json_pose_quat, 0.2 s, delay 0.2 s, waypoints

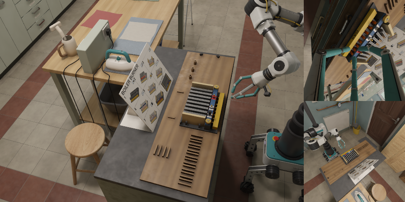R 434 171 137, 60 0 -80, 80 6 60, 29, tips 0 -21 200, 18 11 200, -18 10 200. Base. Camera 484 1201 1202, 25 -62 -74, -95 -29 -7
{"arm": {"position": [0.434, 0.171, 0.137], "rotation": [0.230, 0.651, 0.691, 0.214], "gripper": 0.029, "thumb": [0.000, -0.021, 0.200], "index": [0.018, 0.011, 0.200], "middle": [-0.018, 0.010, 0.200]}, "base": [0.000, 0.000, 0.000]}

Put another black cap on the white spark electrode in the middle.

{"arm": {"position": [0.470, 0.047, 0.134], "rotation": [0.077, 0.738, 0.638, 0.204], "gripper": 0.030, "index": [0.019, 0.011, 0.200]}}
